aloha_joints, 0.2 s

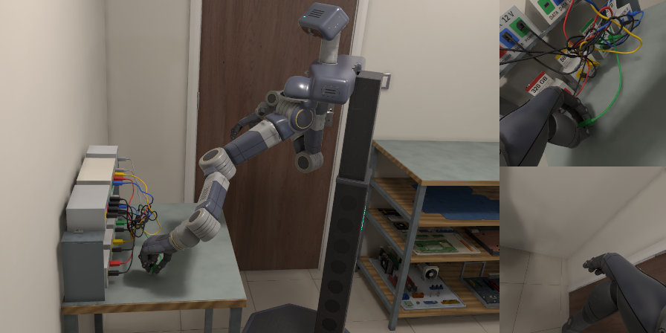R joints 27 5 -3 128 14 -98 -17, 390 -278 134, 0 0 -100, 100 0 0, 96, tips 15 -12 123, 21 106 124, 4 106 125, -13 107 122, -28 104 102. L joints 45 58 82 55 -13 -92 -106, 353 644 31, 19 -2 -98, -98 1 -19, 5, tips 15 -37 124, 24 -56 125, 6 -57 125, -10 -40 59, -21 -40 53. Torso joints 662. Base. Camera -224 1760 834, 26 -90 -36, -95 -30 8
[0.784, 1.021, 1.433, 0.967, -0.223, -1.598, -1.849, 0.05, 0.015, -0.037, 0.124, 0.024, -0.056, 0.125, 0.006, -0.057, 0.125, -0.010, -0.040, 0.059, -0.021, -0.040, 0.053, 0.469, 0.087, -0.060, 2.235, 0.251, -1.709, -0.294, 1.00, 0.015, -0.012, 0.123, 0.021, 0.106, 0.124, 0.004, 0.106, 0.125, -0.013, 0.107, 0.122, -0.028, 0.104, 0.102, 0.662, 0.000, 0.000, 0.000]

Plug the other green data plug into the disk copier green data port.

[0.840, 1.021, 1.444, 0.903, -0.211, -1.701, -1.960, 0.00, 0.017, -0.054, 0.118, 0.022, -0.047, 0.122, 0.005, -0.049, 0.122, -0.010, -0.041, 0.057, -0.021, -0.041, 0.052, 0.469, 0.088, -0.060, 2.235, 0.251, -1.710, -0.293, 1.00, 0.015, -0.012, 0.123, 0.021, 0.106, 0.124, 0.004, 0.106, 0.125, -0.013, 0.107, 0.122, -0.028, 0.104, 0.102, 0.662, 0.000, 0.000, 0.000]
